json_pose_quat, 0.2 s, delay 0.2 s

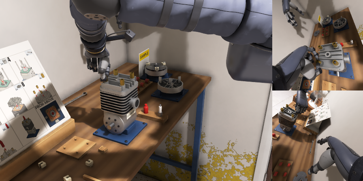R 601 -326 1092, 0 0 -100, 48 88 0, 96, tips 15 -12 123, 24 104 125, 7 106 125, -10 40 66, -21 39 59. L 511 -2 1000, 0 0 -100, -29 96 0, 1, tips 18 -35 106, 22 -58 108, 6 -44 72, -10 -41 64, -22 -39 58. Base. Camera 175 841 1380, 24 -88 -42, -97 -25 -1
{"right": {"position": [0.601, -0.326, 1.092], "rotation": [0.000, -0.248, -0.969, 0.002], "gripper": 0.096, "thumb": [0.015, -0.012, 0.123], "index": [0.024, 0.104, 0.125], "middle": [0.007, 0.106, 0.125], "ring": [-0.010, 0.040, 0.066], "little": [-0.021, 0.039, 0.059]}, "left": {"position": [0.511, -0.002, 1.000], "rotation": [0.001, -0.148, 0.989, 0.002], "gripper": 0.001, "thumb": [0.018, -0.035, 0.106], "index": [0.022, -0.058, 0.108], "middle": [0.006, -0.044, 0.072], "ring": [-0.010, -0.041, 0.064], "little": [-0.022, -0.039, 0.058]}, "base": [0.000, 0.000, 0.000]}

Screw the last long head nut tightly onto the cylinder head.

{"right": {"position": [0.600, -0.326, 1.092], "index": [0.024, 0.105, 0.124]}, "left": {"position": [0.511, -0.002, 1.001], "rotation": [-0.002, -0.087, 0.996, 0.001], "gripper": 0.000, "thumb": [0.020, -0.053, 0.095], "index": [0.022, -0.040, 0.096], "middle": [0.006, -0.044, 0.068], "ring": [-0.010, -0.041, 0.060], "little": [-0.020, -0.040, 0.055]}}
